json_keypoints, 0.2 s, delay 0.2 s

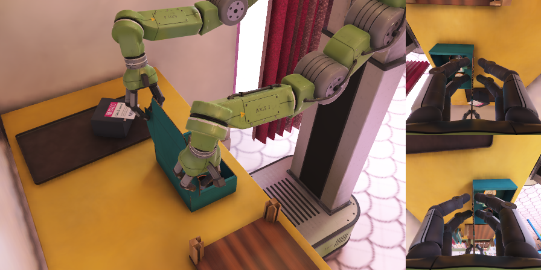R 604 -126 178, 0 26 -97, -100 0 0, 6, tips 18 -13 145, 18 10 144, -18 10 145, -18 -10 144. L 606 159 178, -1 -26 -97, 100 -1 0, 13, tips 18 15 146, 18 -14 146, -18 -14 146, -18 14 146. Base. Camera 900 703 922, -36 -62 -69, -86 50 0
{"right": {"points": [603.4, -156.5, 294.2, 616.8, -125.7, 178.3, 590.6, -125.6, 178.2], "thumb": [18.1, -12.7, 145.1], "index": [18.4, 9.5, 144.2], "middle": [-18.4, 10.2, 144.7], "ring": [-18.4, -9.8, 144.4]}, "left": {"points": [607.1, 190.1, 293.8, 622.9, 159.3, 177.7, 590.0, 159.5, 177.9], "thumb": [18.4, 14.8, 146.3], "index": [18.4, -14.0, 146.3], "middle": [-18.4, -14.0, 146.3], "ring": [-18.4, 14.1, 146.3]}, "base": [0.0, 0.0, 0.000]}

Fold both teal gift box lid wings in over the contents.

{"right": {"points": [603.8, -156.7, 294.2, 617.3, -125.9, 178.2, 590.8, -125.7, 178.2], "thumb": [18.1, -8.6, 146.7], "index": [18.4, 13.5, 146.5], "middle": [-18.4, 7.9, 147.0], "ring": [-18.4, -14.5, 146.8]}, "left": {"points": [607.3, 190.1, 293.7, 616.6, 159.3, 177.7, 596.6, 159.5, 177.7], "thumb": [18.4, 7.2, 146.8], "index": [18.4, -6.6, 146.8], "middle": [-18.4, -6.6, 146.8], "ring": [-18.4, 6.6, 146.8]}, "base": [0.0, -0.1, 0.000]}
